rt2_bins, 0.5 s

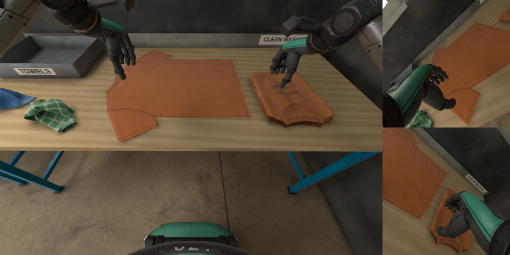R 558 -282 208, 0 -1 -100, 100 0 0, 57, tips 15 11 125, 21 83 126, 4 83 125, -12 82 122, -28 84 109. L 525 183 259, 0 0 -100, -100 6 0, 57, tips 15 -12 125, 21 -83 126, 4 -83 125, -12 -82 122, -27 -84 109. Base. Head 0 45. Camera 136 0 485, 61 0 -79, 0 -100 0

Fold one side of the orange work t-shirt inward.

0 150 155 65 128 128 128 143 128 125 128 128 126 128 128 124 128 128 127 128 128 128 127 106 167 48 129 126 116 144 128 131 128 128 130 128 128 132 128 128 129 128 128 128 127 128 128 128 128 128
